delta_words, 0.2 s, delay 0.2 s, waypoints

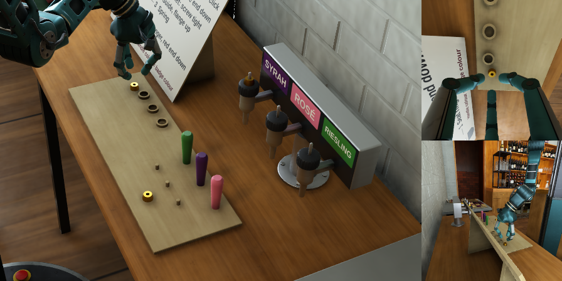R -137 945 1320, 0 100 0, -100 0 3, 31, tips 0 -24 152, 21 12 153, -21 12 152. Base. Camera 1010, 3 66 75, 100 -4 0

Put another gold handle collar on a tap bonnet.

R right 1 down 37 near 1 tipaway 0 open 1t500500500i499500500m500500500 B500500500
